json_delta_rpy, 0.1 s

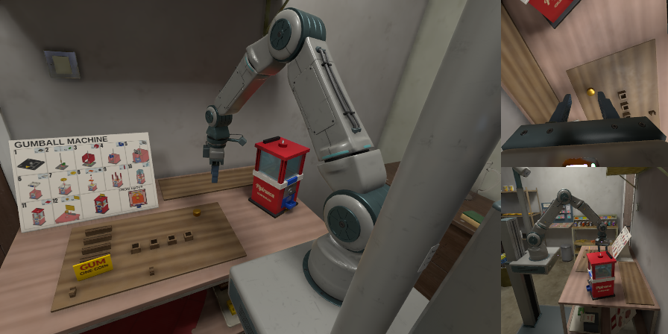R 573 114 176, 4 3 -100, -96 28 -3, 50. Base. Camera -167 377 615, 78 -43 -45, -44 -89 9

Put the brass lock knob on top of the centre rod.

{"arm": {"position": {"x": 0.8, "y": 15.4, "z": -22.3}, "rotation": {"roll": -0.6, "pitch": 0.5, "yaw": 3.8}}}
